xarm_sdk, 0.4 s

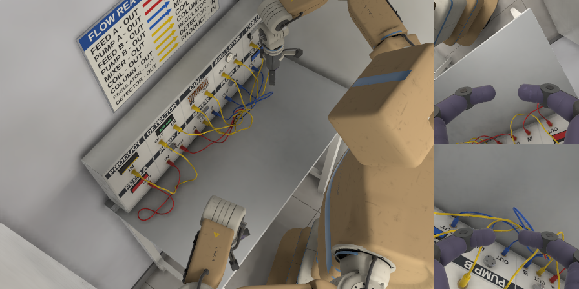R 383 -408 214, 0 -10 -99, -21 97 -10, 22, tips 0 -20 130, 0 19 131. L 334 180 231, 9 -11 -99, 77 64 0, 22, tips 0 20 130, 0 -19 131. Base. Camera 134 492 1390, 25 -44 -86, -93 -35 -9
right.set_servo_cartesian([383.2, -407.7, 214.3, -174.1, -1.1, -168.0])
right.set_gripper_position(148)
right.move_thumb(0.0, -19.5, 129.8)
right.move_index(0.0, 19.0, 130.7)
left.set_servo_cartesian([333.9, 179.7, 231.5, 179.8, 8.1, 129.9])
left.set_gripper_position(148)
left.move_thumb(0.0, 19.5, 129.7)
left.move_index(0.0, -19.0, 130.8)
base.move(0.0, 0.0, 0.0)

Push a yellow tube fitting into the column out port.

right.set_servo_cartesian([315.5, -351.7, 212.7, -179.5, -10.5, -157.0])
right.set_gripper_position(147)
right.move_thumb(0.0, -19.1, 128.9)
right.move_index(0.0, 19.2, 130.2)
left.set_servo_cartesian([333.9, 179.4, 231.5, 179.8, 8.1, 129.9])
left.set_gripper_position(149)
left.move_thumb(0.0, 20.2, 129.9)
left.move_index(0.0, -18.8, 130.7)
